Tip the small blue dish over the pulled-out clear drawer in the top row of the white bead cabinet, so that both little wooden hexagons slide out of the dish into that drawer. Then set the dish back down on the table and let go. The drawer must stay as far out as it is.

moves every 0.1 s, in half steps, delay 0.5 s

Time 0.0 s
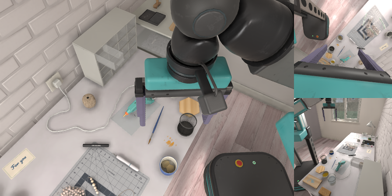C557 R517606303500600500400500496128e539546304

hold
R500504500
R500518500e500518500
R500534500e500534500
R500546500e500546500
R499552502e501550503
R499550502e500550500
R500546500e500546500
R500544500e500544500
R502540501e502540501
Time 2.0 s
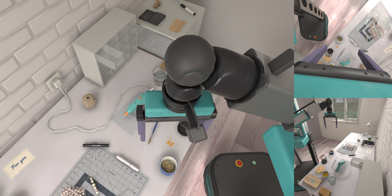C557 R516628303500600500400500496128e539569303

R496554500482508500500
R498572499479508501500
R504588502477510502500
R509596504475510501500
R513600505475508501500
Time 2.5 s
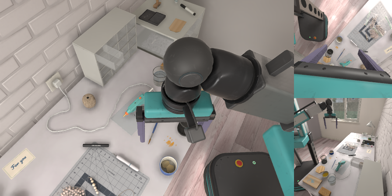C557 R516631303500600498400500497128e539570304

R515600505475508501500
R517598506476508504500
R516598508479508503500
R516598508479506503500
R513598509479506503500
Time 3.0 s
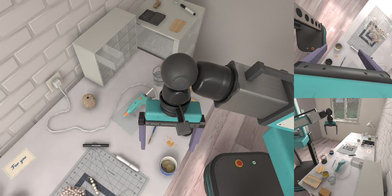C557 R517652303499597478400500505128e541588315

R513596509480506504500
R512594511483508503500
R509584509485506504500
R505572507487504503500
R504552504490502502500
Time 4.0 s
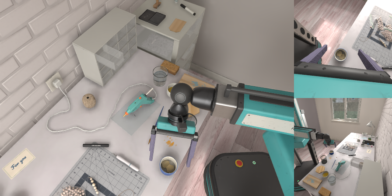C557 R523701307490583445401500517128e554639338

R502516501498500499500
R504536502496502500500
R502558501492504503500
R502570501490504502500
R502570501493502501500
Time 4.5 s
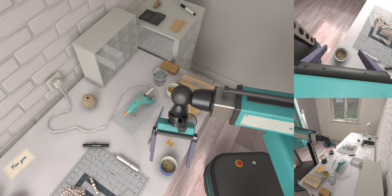C557 R524704307489582443402500518128e555644340

R500562500495502502500
R500546500
R500530500
R500514500500500500500
hold
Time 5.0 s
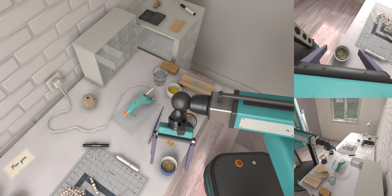C557 R524717307488578439402500520128e556654342

hold
R500500500500500500460
R500500500500500500460
R500500500500500500460
hold
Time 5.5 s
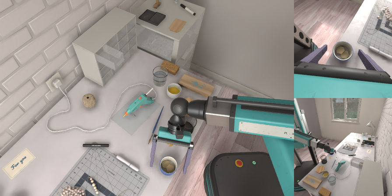C557 R524726307487577437402500521128e556665343

R500500500500500500460
R500500500500500500460
R500498500500500500460
R500500500500500500490
R500500500500500500490
R500500500500500500490
hold
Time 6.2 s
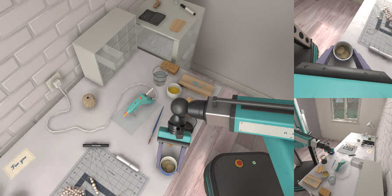C557 R524726307487576437402500521074e556665343

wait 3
R499484502
R498466504
R496444509
R492430516500502500500
R486416529500504500500
R479408541498506499500
R473408554500508500500
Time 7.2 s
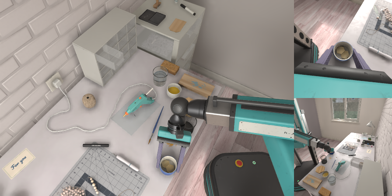C557 R524724307487577437402500521073e556664343

R469412561500510500500
R467416566500510500500
R464422571502510501500
R460426574504510500500
R459430578504510500500
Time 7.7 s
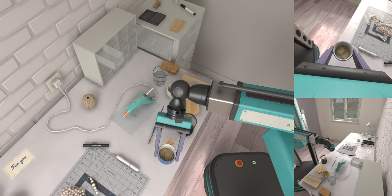C557 R520703315485577438403500524073e554648348

R459434582504510500500
R458438584506512501500
R457440586509512500500
R456444588512512499500
R454448591512512499500
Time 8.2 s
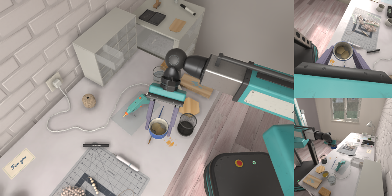C557 R511682333480578441405500533073e549629362

R455452594513512500500
R454454596516512499500
R453458597519512498500
R451464598521512499500
R450468600522512500500
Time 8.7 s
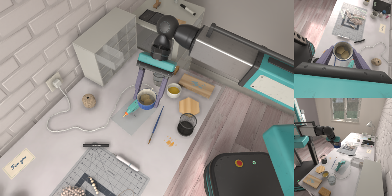C557 R499667356475583450409498542073e540613377

R450474603527512500500
R450478604530514499500
R449484606530514497500
R450490609530512497500
R450500609534512499500
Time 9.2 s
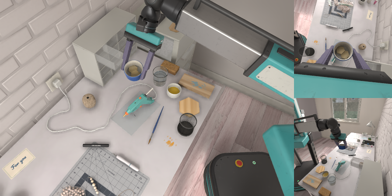C557 R487656381471590466414491550073e529599391

R449506606534512499500
R454512596532512498500
R461514581530510499500
R472514560522506500500
R483510538515504501500
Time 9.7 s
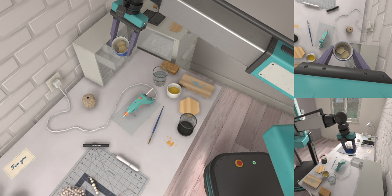C557 R473652410471595494420479556073e516590400

R493506519
R497502505
hold
hold
hold
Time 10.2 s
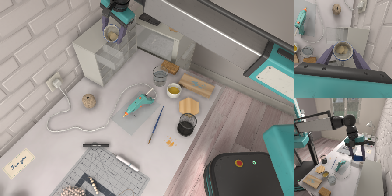C557 R463655431472594520424466556073e504593404

R501500498508500497500
R501502498516500495500
R499504497526500493500
R499504497533500492500
R499504497536500491500
R500504496537500489500
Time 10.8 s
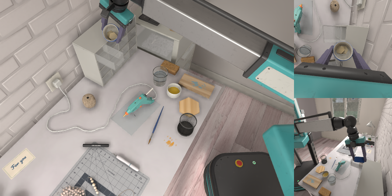C557 R463655433472593522425464555073e503594404

R500504496538500490500
R498502495538500492500
R499502493538500492500
R499504493538500490500
R497502492538500490500
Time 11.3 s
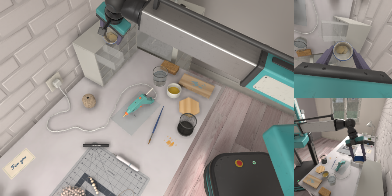C557 R462657432479586546422456545073e500599390

R499500493537500489500
R499498493536500491500
R497498492536500491500
R497498492533502492500
R497498492531500491500
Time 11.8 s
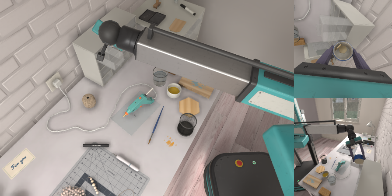C557 R462658430485566573418450528073e496612372

R499496493529500492500
R499496493526500493500
R497496492525500495500
R499498493525500495500
R499498493525500495500
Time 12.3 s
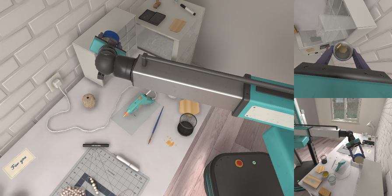C557 R461658428490541591414451513073e493628359

R499498493523500494500
R499496493523500494500
R499498493521500495500
R498498495516500495500
R499498497511500496500
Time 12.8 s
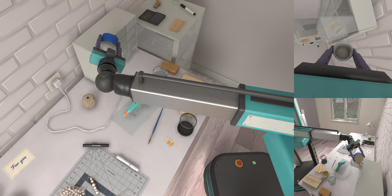C557 R461657426491519598411454501073e491641352

hold
hold
hold
hold
R508496488493502501500
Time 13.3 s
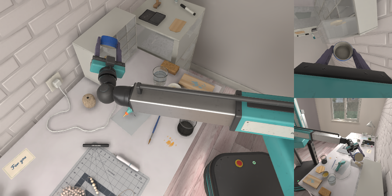C557 R460657425492501600409460493073e490652349

R517492475486502502500
R530488459477500502500
R537488449468500502500
R539488441463500502500
R539490437462500503500
R541494436462500503500
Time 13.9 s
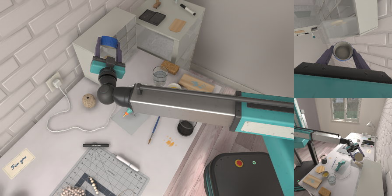C557 R461657424492502600409459494073e491652348

R540496438462500501500
R539500437462498501500
R537502436462498501500
R537506436462498501500
R537510436462498501500
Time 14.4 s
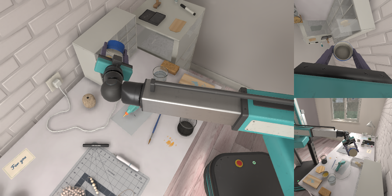C557 R470654410492530595410457506073e500632339

R537512436462496501500
R537514436462496501500
R535516435462496501500
R535518435462496501500
R535522435462496501500
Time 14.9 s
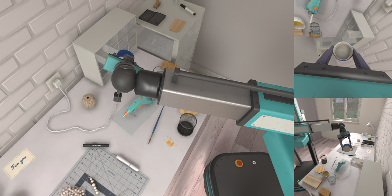C557 R480655393490561578410461519073e512614334

R534524437462496501500
R534526437462494501500
R535528435462494501500
R536532433462494501500
R533534434462494501500
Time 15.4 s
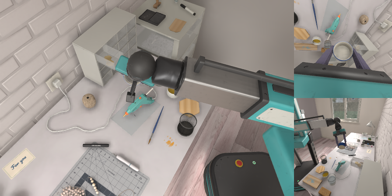C557 R490659375487584552409468528073e523604334

R533536434462492501500
R533538434462492501500
R534540432462492501500
R535544430462492501500
R535550430463492502500
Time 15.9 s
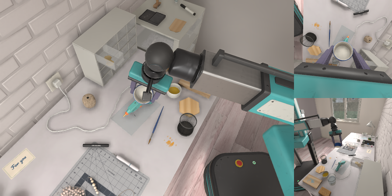C557 R499666358484597519408478533073e534603339

R535554430463492502500
R536562429463492502500
R536568429463490502500
R536574429466490501500
R534580432470490501500
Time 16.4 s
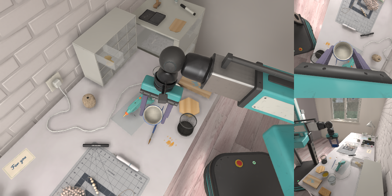C557 R508677340483597483406489532073e544612344

R531586439475492501500
R526590448481494502500
R520586461488494501500
R516576472493496501500
R510562485
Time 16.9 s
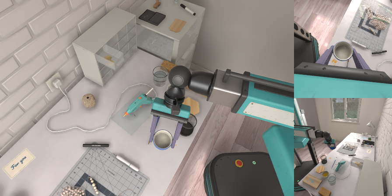C557 R517695321484586451404497527073e552633346

R505546494498498499500
R501532498
R500522500
R500510500
hold
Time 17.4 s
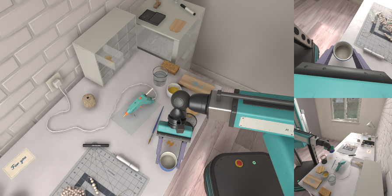C557 R523717308486577438402500521073e556657344

hold
R502500501500500500540
R502500501500500500540
R502500501500500500540
R500500500500500500540
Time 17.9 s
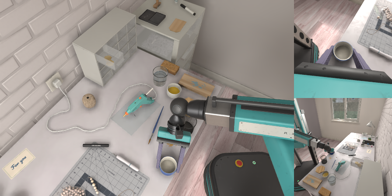C557 R524726307487576437402500520073e556665344

R500500500500500500523
hold
hold
hold
hold
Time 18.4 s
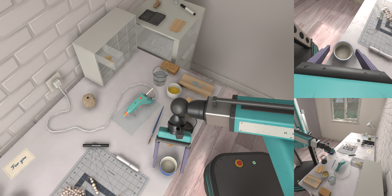C557 R524726307487577437402500520113e556665343

hold
R499496502
R499486502
R501472503
R502454505
R501438507
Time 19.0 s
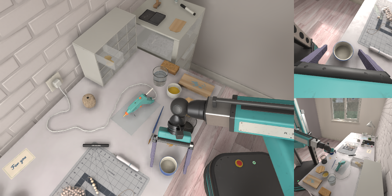C557 R524726307487577437402500520128e556665343

R501422507
R503414508
R503414508
R501420507
R501438507
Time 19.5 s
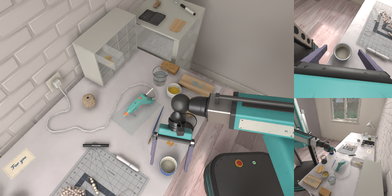C557 R524719308487577437402500520128e556660344

R502460505
R501480503
hold
hold
hold
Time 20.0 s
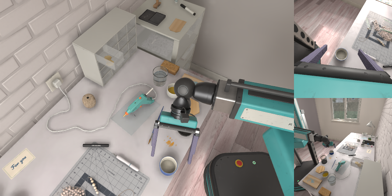C557 R525697310487577437402500520128e557642345

hold
hold
hold
hold
hold
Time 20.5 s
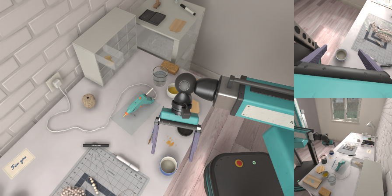C557 R525693310487577437402500520128e557638346

hold
hold
hold
hold
hold
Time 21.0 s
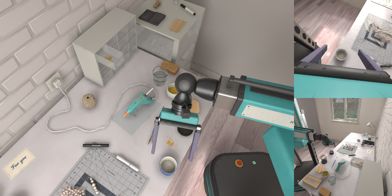C557 R525693311487577437402500520128e557638346

done
